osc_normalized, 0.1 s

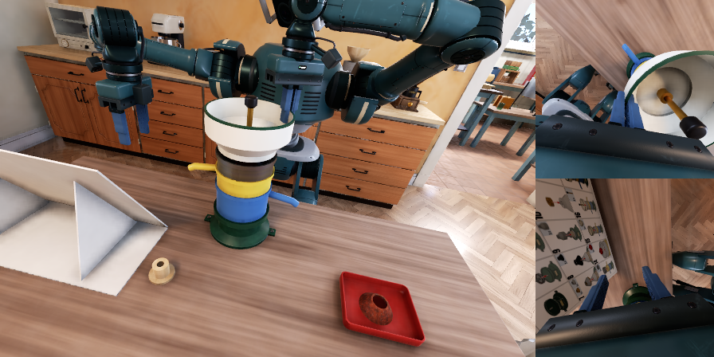R 387 -325 227, 0 -1 -100, -100 0 0, 60. L 324 14 309, 0 0 -100, 57 -82 0, 4. Base. Camera 852 40 481, -84 -8 -54, -17 98 13

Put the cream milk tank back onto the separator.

[0.000, 0.000, 0.000, 0.000, 0.000, 0.000, -0.09, 0.000, -0.007, -0.017, 0.000, 0.000, 0.000, 0.99, 0.000, 0.000, 0.000]
